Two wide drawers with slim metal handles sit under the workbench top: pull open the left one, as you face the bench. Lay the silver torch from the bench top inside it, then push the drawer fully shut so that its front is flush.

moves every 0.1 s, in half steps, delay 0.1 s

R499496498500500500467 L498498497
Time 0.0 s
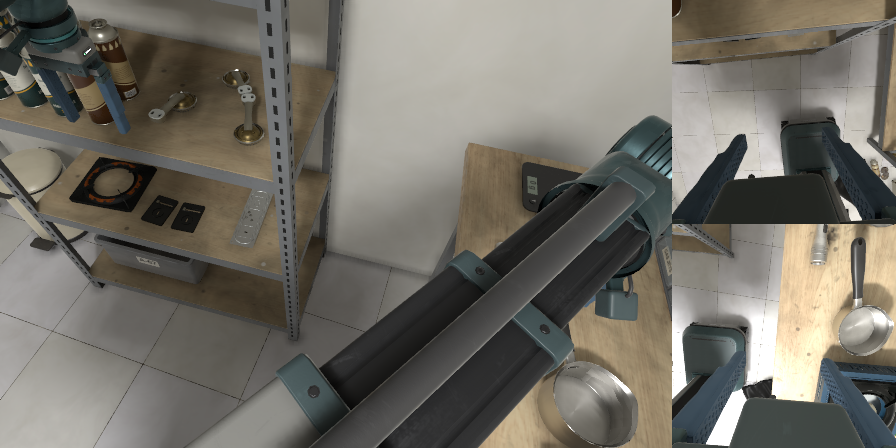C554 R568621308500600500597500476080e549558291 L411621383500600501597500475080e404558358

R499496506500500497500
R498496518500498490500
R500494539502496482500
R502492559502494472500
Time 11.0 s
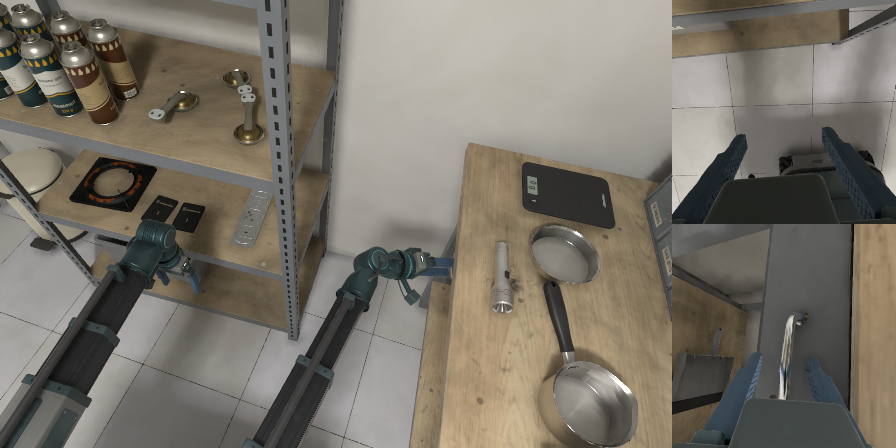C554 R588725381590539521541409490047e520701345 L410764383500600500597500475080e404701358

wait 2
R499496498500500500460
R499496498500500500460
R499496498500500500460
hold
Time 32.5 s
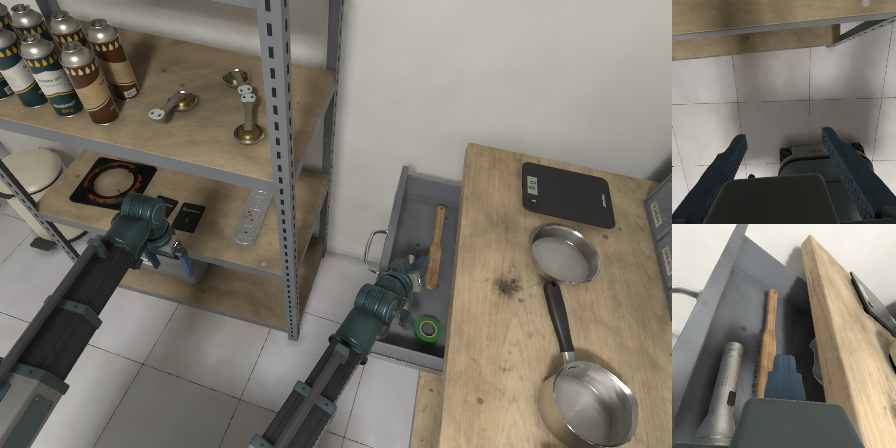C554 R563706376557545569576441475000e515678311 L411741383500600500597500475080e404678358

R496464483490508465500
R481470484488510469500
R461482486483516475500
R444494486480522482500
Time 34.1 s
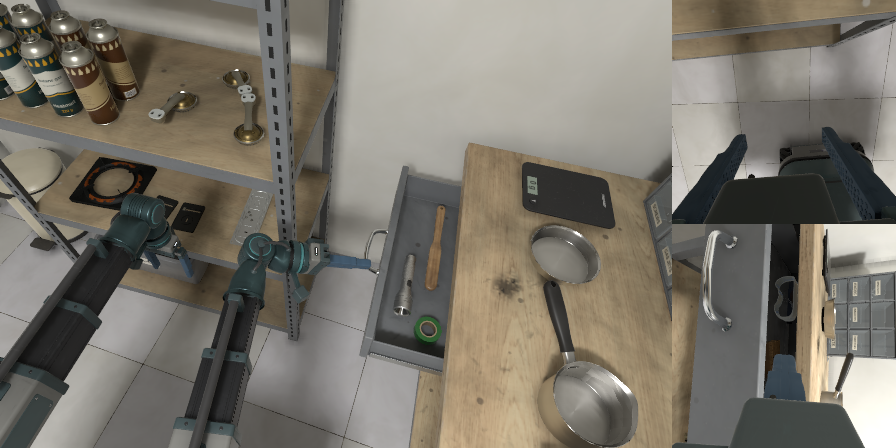C554 R529699366594533513534407487000e468678333 L410741383500600500597500475080e404678358

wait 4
R500500497 L500500500
R500510497e502514499 L500510500e500514500
R500526500e500530500 L499526498e500530500
R500542500e500540500 L499544498e500540500
R499554498e502546499 L499556498e500546500
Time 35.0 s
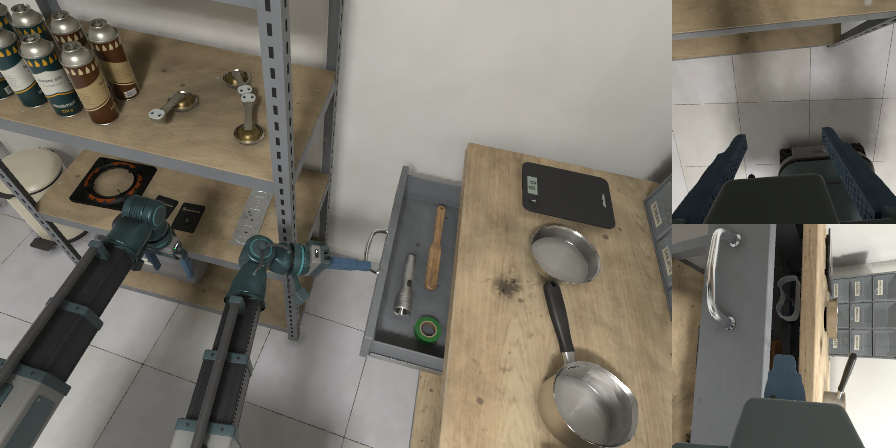C554 R529701366594533513534407487000e469681333 L410744383500600500597500475080e404681358

R500556497e502548499 L502558499e500548500
R500550497e502546499 L502556499e500546500
R499548498e500546500 L500556500e500546500
R499548498e500546500 L499556498e500546500
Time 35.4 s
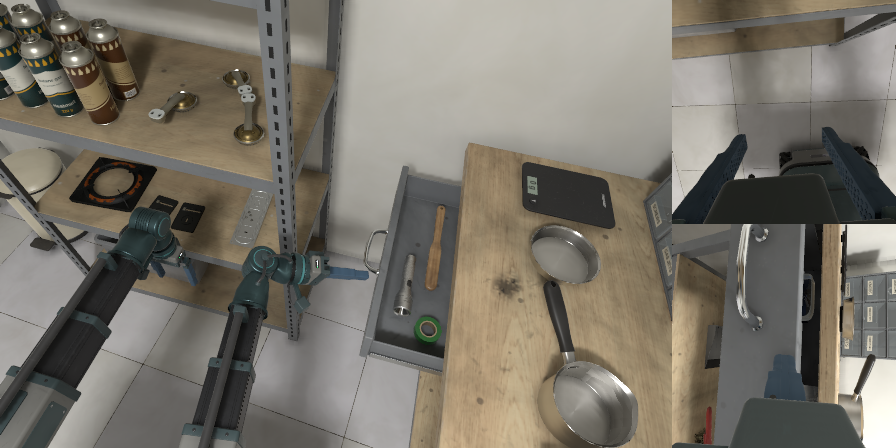C554 R529712366593534513536407487000e469691333 L411754383500600500597500475080e404691358

R499546498e500546500 L499554498e500546500
R500538500e499546498 L500546497e500546500
R500522500e497532500 L500530500e500532500
hold
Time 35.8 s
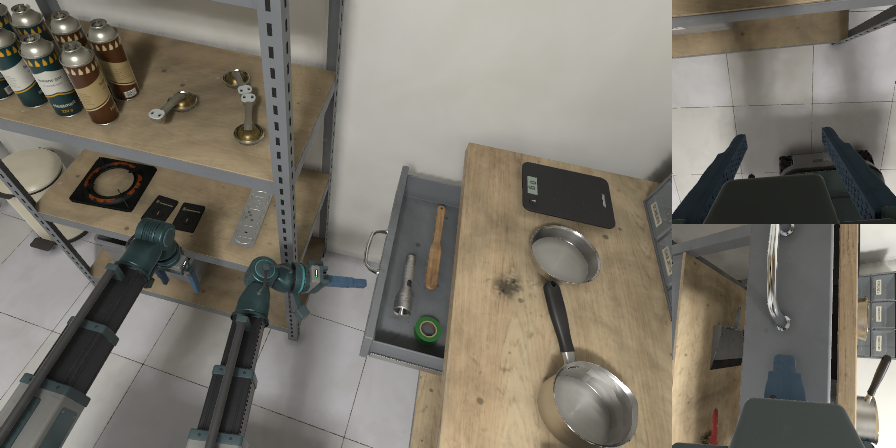C554 R529722366593533513535407487000e469701333 L410764383500600500597500475080e404701358

L499496498
hold
hold
hold
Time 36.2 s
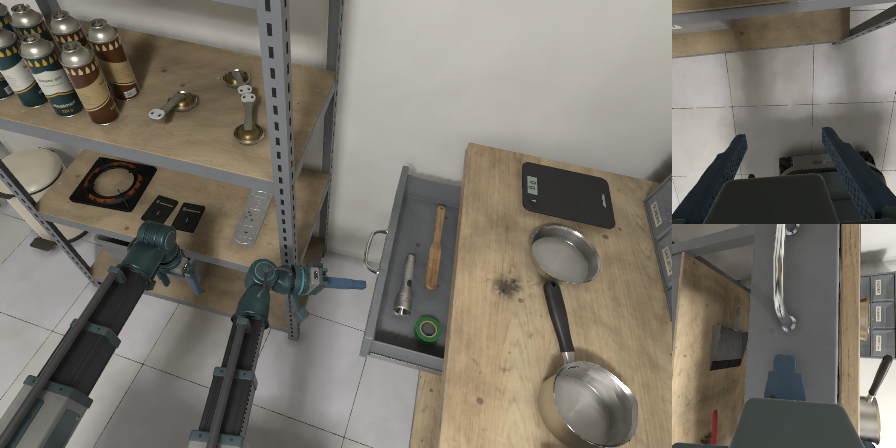C554 R529723366594533513534407487000e468702333 L410765383500600500597500475080e404702358

R507496495
R517496493
R536498489
R556498486
R574496480
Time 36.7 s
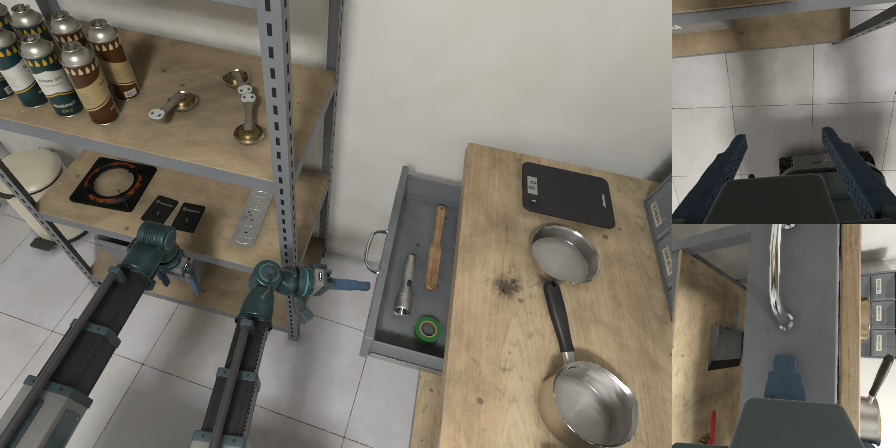C554 R533723365594533513534407487000e472702332 L410765383500600500597500475080e404702358

R592496475
R598496473
R598496473
R597496474
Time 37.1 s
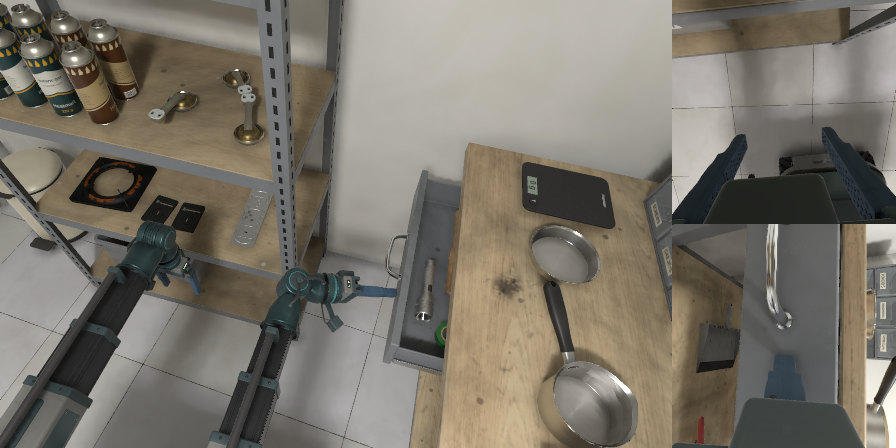C554 R550723361594533513534407487000e485702328 L410765383500600500597500475080e404702358

R597496474
R595496475500500500500
R595496475
R587496478
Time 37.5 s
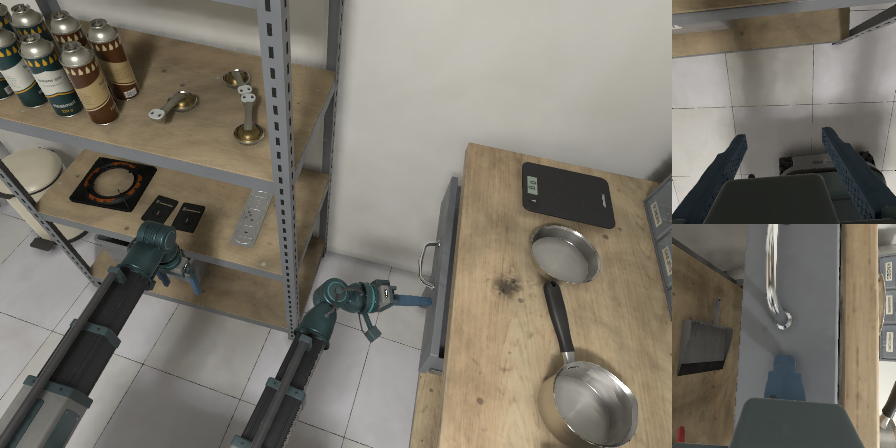C554 R569723356594533513534407487000e502702324 L410765383500600500597500475080e404702358

R572496481
R551496486
R538496488
R523496491
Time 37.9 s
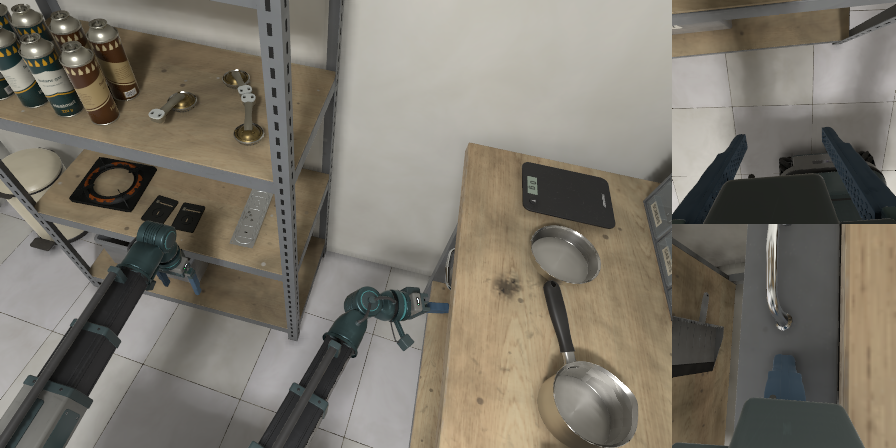C554 R585723353594533514534407487000e515702322 L410765383500600500597500475080e404702358

R513496494
hold
hold
R497496500
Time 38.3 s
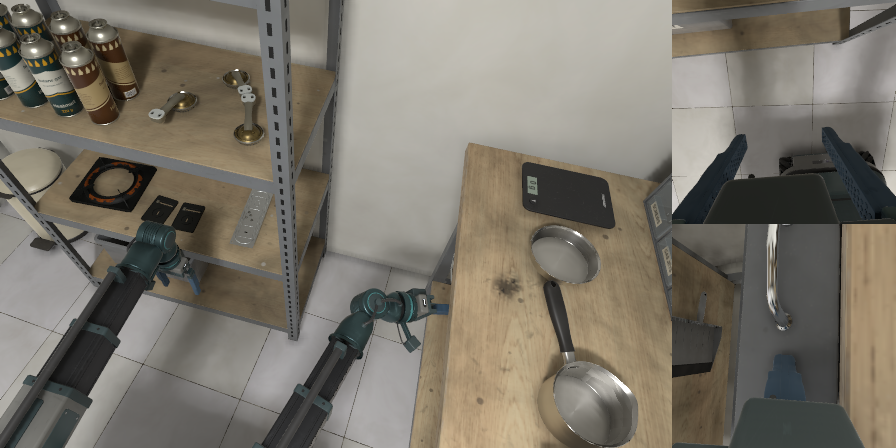C554 R587723352593533514535407487000e517702321 L410765383500600500597500475080e404702358

R480496502500500500540
R449496507500500500540
R422496508500500500540
R404496506500500500540
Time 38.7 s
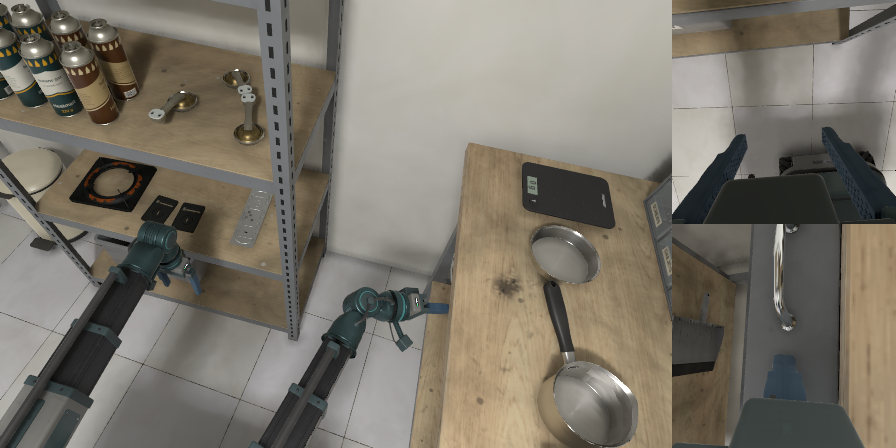C554 R581723353594533514534407487006e513702321 L411765383500600500597500475080e404702358

R402496500500500500540 L500496500
R420496497500500500540
R444496497500500500538
R473498499
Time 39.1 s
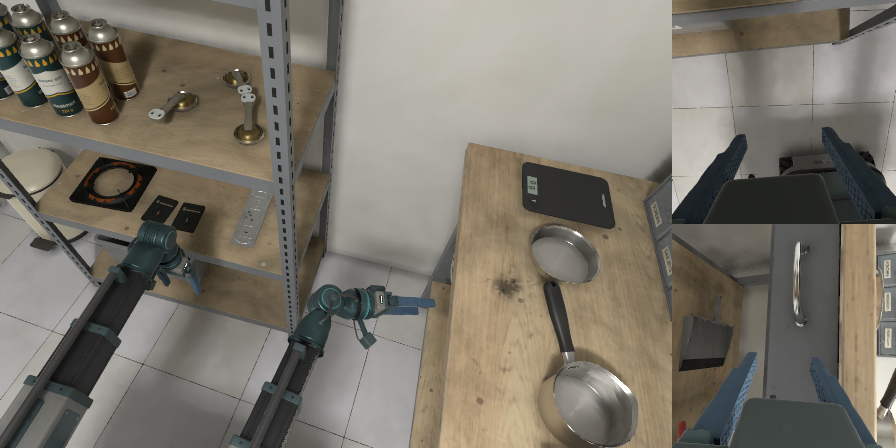C554 R563723353594532514534407487064e497702321 L411765383500600500597500475080e404702358

R490498500 L499498498
hold
hold
hold
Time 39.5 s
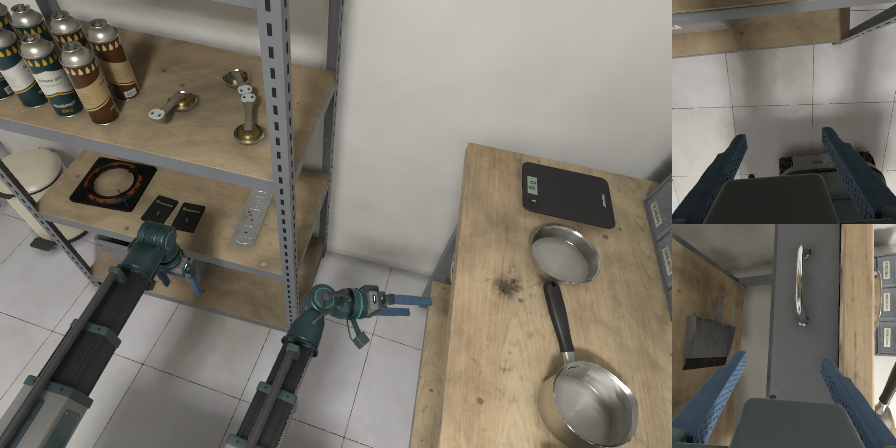C554 R561723353594532514534407487080e494702321 L410765383500600500597500475080e404702358

hold
hold
R499496498
hold
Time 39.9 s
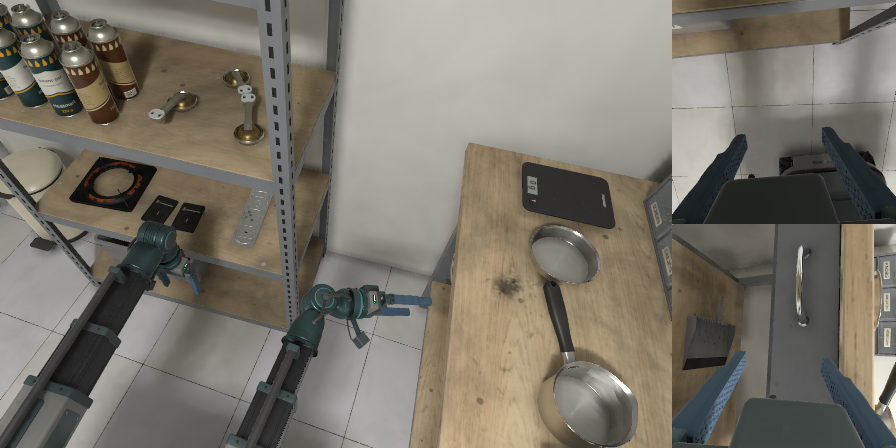C554 R561723353594532514534407487080e494702321 L410765383500600500597500475080e404702358

hold
hold
hold
hold
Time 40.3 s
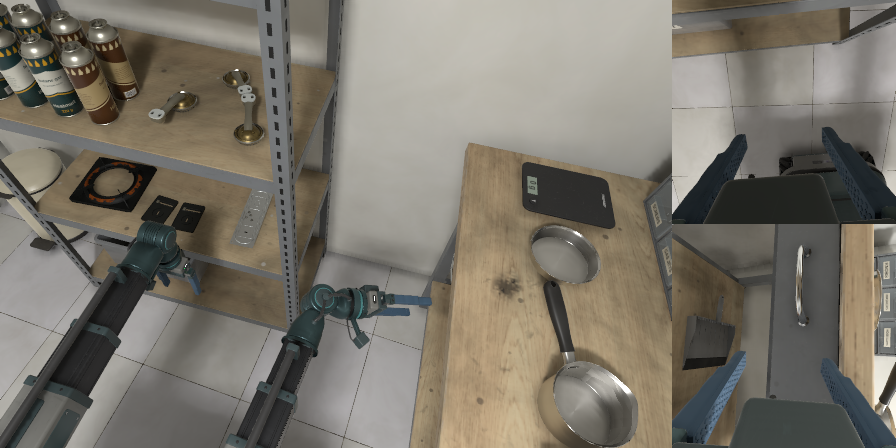C554 R561723353594532514534407487080e494702321 L410765383500600500597500475080e404702358

done
